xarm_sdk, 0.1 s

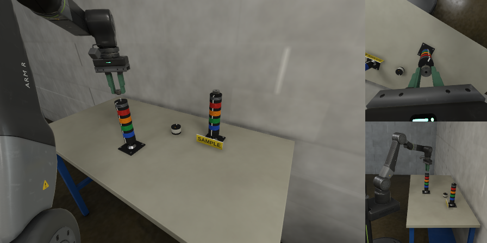R 615 -10 277, 0 0 -100, 14 99 0, 26. Camera -36 -194 481, 87 -8 -49, -11 -99 -4
arm.set_servo_cartesian([615.1, -9.8, 276.9, -179.9, -0.2, 171.9])
arm.set_gripper_position(204)

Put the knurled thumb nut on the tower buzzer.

arm.set_servo_cartesian([615.8, -10.1, 272.9, -180.0, -0.3, 171.8])
arm.set_gripper_position(0)
